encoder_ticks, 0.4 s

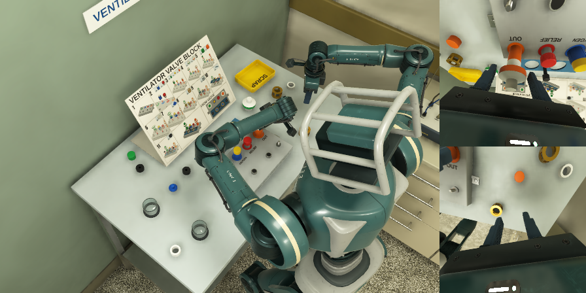R joints 115 60 -116 107 -80 83 -2, 441 -302 151, 1 0 -100, 70 -71 1, 42. L joints 87 -3 -95 89 -123 87 94, 470 -106 107, 51 1 -86, 0 100 1, 66. Torso joints 404. Base. Camera -213 564 1299, 47 -33 -82, -59 -81 -1
3353,2735,732,3260,1138,2990,2028,42,3042,2011,966,3062,650,3043,3121,66,404,0,0,2048

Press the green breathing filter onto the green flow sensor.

3313,2612,742,3137,1166,3001,2062,76,3097,2026,1025,3075,708,3087,3087,66,404,0,0,2048
